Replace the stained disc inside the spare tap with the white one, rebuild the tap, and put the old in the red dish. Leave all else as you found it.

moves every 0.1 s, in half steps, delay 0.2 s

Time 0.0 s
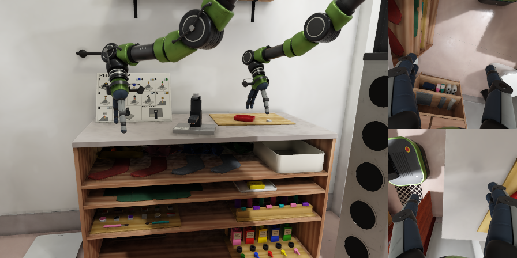C515 R576557567500600500466500594126t500425646i512574647m488574647e620473518 L439557479501600500534500406126t500575645i512426647m488426647e507482454

R504498498 L504498498
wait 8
R503498499t500501500i500499500m500499500
R504496505504506501500t500509500i500491500m500491500
R506496516507514500500t500512500i500488500m500488500
R510496528513524502500t500511499i500489499m500489499
R512494539516532501500t500510499i500490499m500490499 L503496499
R515492546518538502500t500511500i500489500m500489500
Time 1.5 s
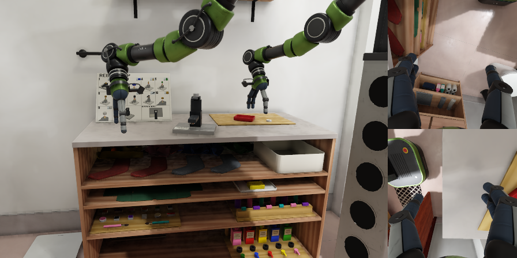C515 R576557569500600503472497596108t500437646i512562647m488562647e621474518 L439557479501600500534500406126t500575645i512426647m488426647e507482454

R517492547518540502500t500512500i500488500m500488500
R521490545518540502500t500512500i500488499m500488499
R523490541518542502500t500512495i500488494m500488494
R525486538515542503500t500512490i500487489m500487489
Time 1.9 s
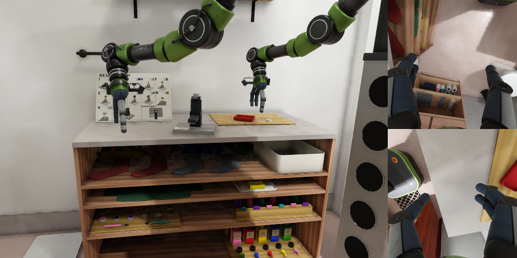C515 R578556578501599513494487599080t500451645i512548646m488548646e624475518 L439557480500600500534500406126t500575645i512426647m488426647e507482454

R527486535513542502500t500513485i500487486m500487486
R530484531511542502500t500511489i500489490m500489490
R531484530509544501500t500511494i500490495m500490495
R532482528508544503500t500502499i500500499m500500499
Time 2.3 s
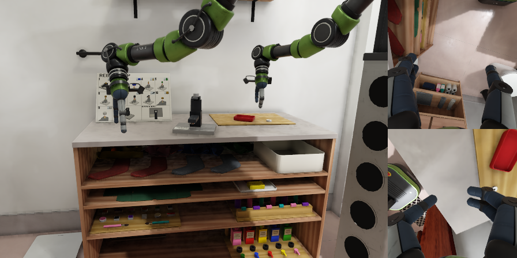C515 R583553585505598521521479595044t500468631i512529632m488529632e628478517 L439557480501600500534500406126t500575645i512426647m488426647e507482454

R531482525508544503500t500514493i500490496m500490496
R532480521505542503500t500504498i500497499m500497499
R533480519505544503500t500512494i500490496m500490496
R532480516502544504500t500497502i500501501m500501501
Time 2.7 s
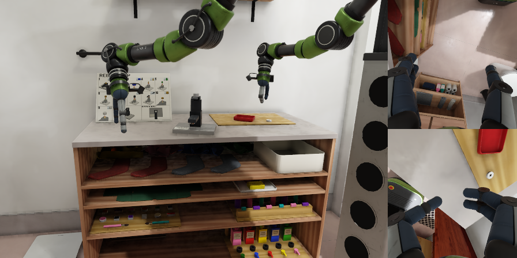C515 R588551589509597522545476586027t500478627i512523629m488523629e632480516 L439557480501600500534500406126t500575645i512426647m488426647e507482454

R533480515502544504500t500496503
R533480512501544506500
R534478510501542506500
R531478508500542507500
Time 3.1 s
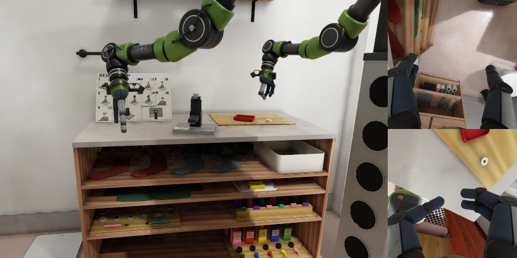C515 R593548592513597521563476574030t500476629i512523630m488523630e635483515 L439557480501600500534500406126t500575645i512426647m488426647e507482454

R531476508500544507500
R531478504497544508500
R529476503497544508500
R529474503496542509500
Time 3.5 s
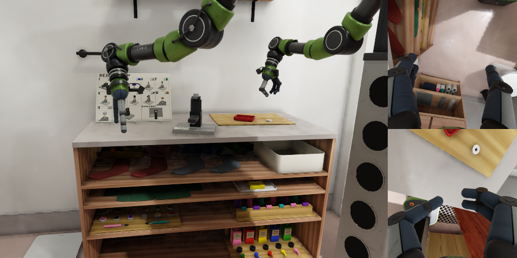C515 R597544593514598517581479555031t500475629i512523630m488523630e639485514 L439557480501600500534500406126t500575645i512426647m488426647e507482455

R527474499496542509500
R528474497495542511500
R525474495495542511500
R525472495494542513500
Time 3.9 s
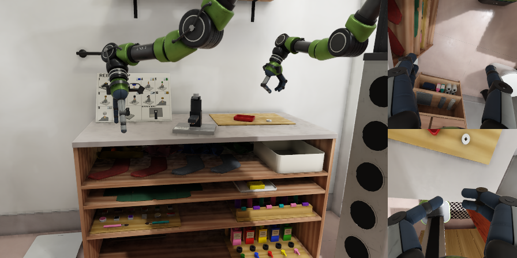C515 R602540593512599512593485534031t500475629i512523630m488523630e643487512 L439557480501600500534500406126t500575645i512426647m488426647e507482455

R523472494491542513500
R522470493491542513500
R520470492491540513500
R517474492492536512500
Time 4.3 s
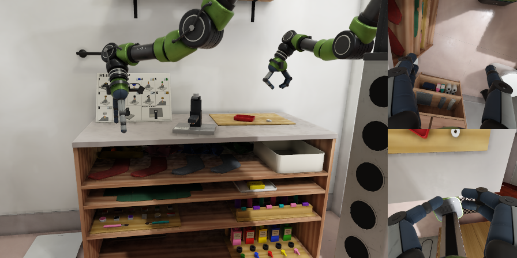C515 R605536592507600505599493511031t500475629i512523630m488523630e646489510 L439557480501600500534500406126t500575645i512426647m488426647e506482455

R514478493493528510500
R511486495496518507500
R507492497
hold
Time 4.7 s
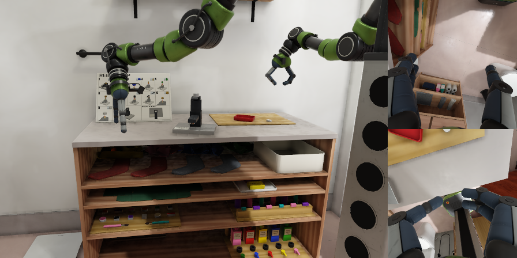C515 R607532591501600500600499493031t500475629i512523630m488523630e648490508 L439557480500600500534500406126t500575645i512426647m488426647e506482455

hold
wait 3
R505498496
hold
hold
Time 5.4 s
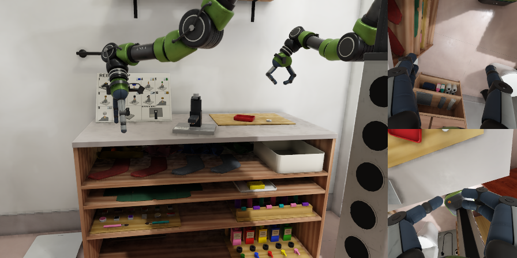C515 R607532591501600500600499492031t500475629i512523630m488523630e648490508 L439557480500600500534500406126t500575645i512426647m488426647e506482455

hold
B500500501
B502499507
B507498519
B512498533
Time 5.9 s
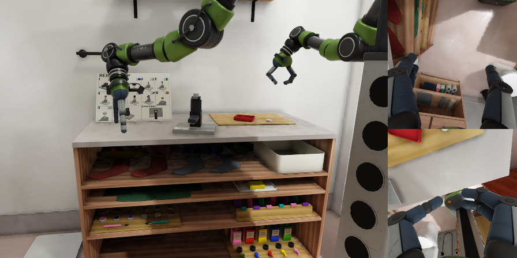C515 R607532591501600500600499492031t500475629i512523630m488523630e648491508 L439557479500600500534500406126t500575645i512426647m488426647e506482454

R501500503 B517497546
B520496556
B523496565
B525496571
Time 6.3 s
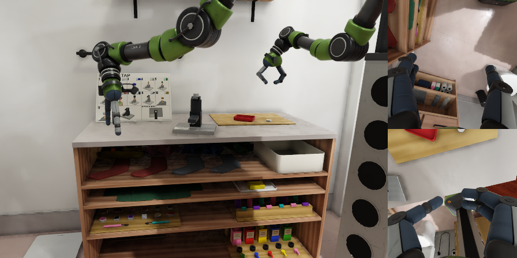C515 R589531595500600500600500503031t500475629i512523630m488523630e636490518 L433557465500600500544500410126t500575645i512426647m488426647e502482447

B527496575
B527495576
B526496575
B525496571
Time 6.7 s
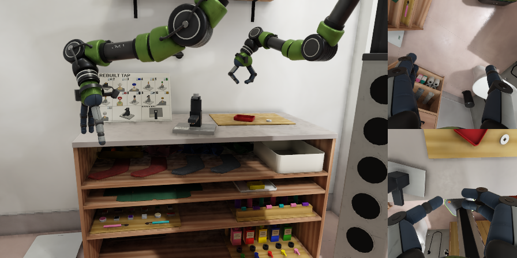C515 R551532596501600500597499524031t500475629i512523630m488523630e613490531 L427557437500600500562500422126t500575645i512426647m488426647e498482432

B523496564
B519496554
B515497542
B510498530
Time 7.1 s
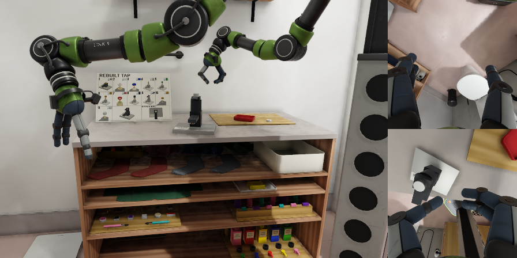C515 R516532590501600500590499543031t500475629i512523630m488523630e591490538 L426557408501600500577500436126t500575645i512426647m488426647e497482419

B505499517
hold
hold
hold
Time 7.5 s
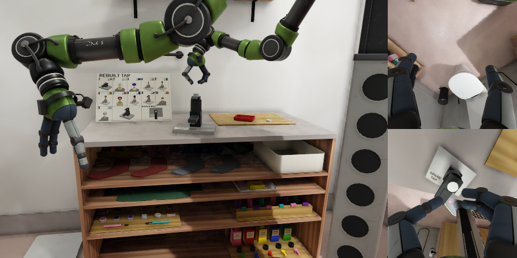C515 R503532585501600500587499550031t500475629i512523630m488523630e584491539 L428557397501600500581500442126t500575645i512426647m488426647e498482415

hold
hold
hold
hold
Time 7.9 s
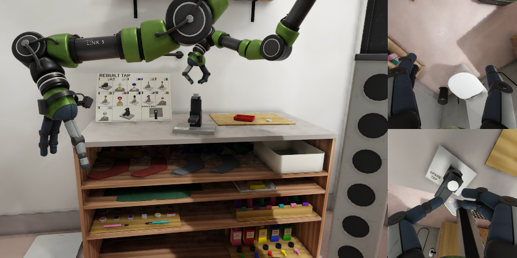C515 R503531585501600500587499550031t500475629i512523630m488523630e584490540 L428557398500600500581500442126t500575645i512426647m488426647e497482415

hold
hold
hold
hold
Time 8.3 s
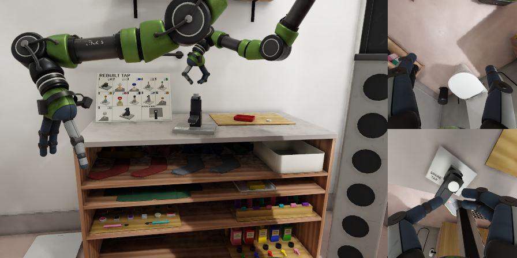C515 R503532585501600500587499550031t500475629i512523630m488523630e584490540 L428557398500600500581500442126t500575645i512426647m488426647e497482415

hold
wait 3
R504510501
R503524502501500498500
R503542502502500497500
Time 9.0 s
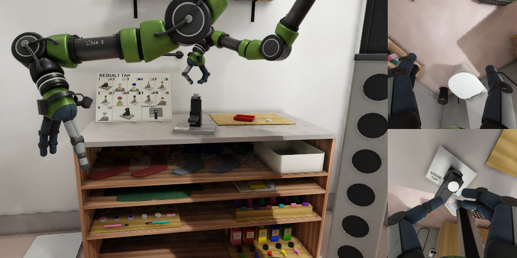C515 R503532585500600500587499550031t500475629i512523630m488523630e584490540 L428557398500600500581500442126t500575645i512426647m488426647e497482415

R502552504502500497500
R502558504502500497500
R503556502
R503544502
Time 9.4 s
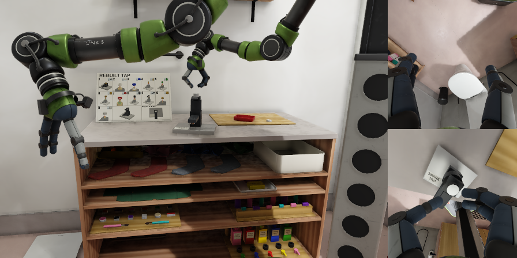C515 R503539586502600501587497550031t500475629i512523630m488523630e584491539 L428557398500600500581500442126t500575645i512426647m488426647e497482415

R504532501t500504500i500496500m500496500
Rt500505500
R504508501t500505500i500496500m500496500
Rt500505500i500496500m500496500
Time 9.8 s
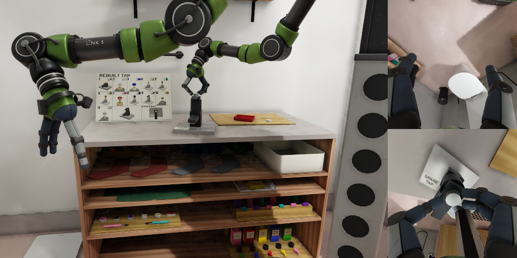C515 R503546586503600502587496550027t500477629i512522630m488522630e584491539 L428557398500600500581500442126t500575645i512426647m488426647e497482415

Rt500500501i500500501m500500501
Rt500509495i500494497m500494497
Rt500517488i500488493m500487493
Rt500520485i500485491m500484491
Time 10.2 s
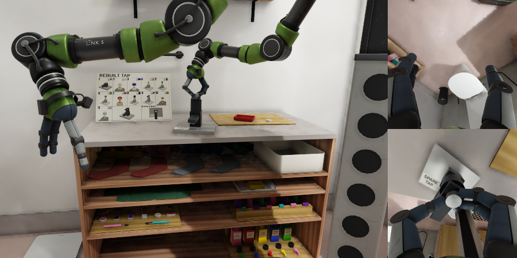C515 R503546586503600502587497550021t500481629i512519631m488519631e584491539 L428557398500600500581500442126t500575645i512426647m488426647e497482415

R503494499t500517488i500486493m500485492
R501490498500500500500t500516490i500485493m500484492
R503488499
R503488499t500514493
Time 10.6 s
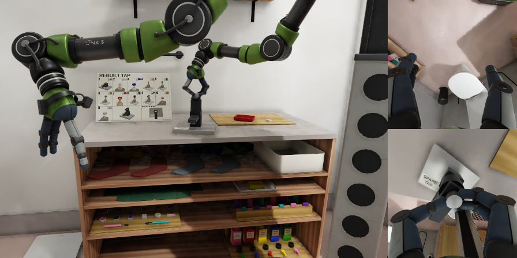C515 R503546586503600502587496550016t500485625i512518630m488519630e584491539 L428557398500600500581500442126t500575645i512426647m488426647e497482415

R503490502
Rt500513494
hold
R503498499t500512494i500486492m500485492
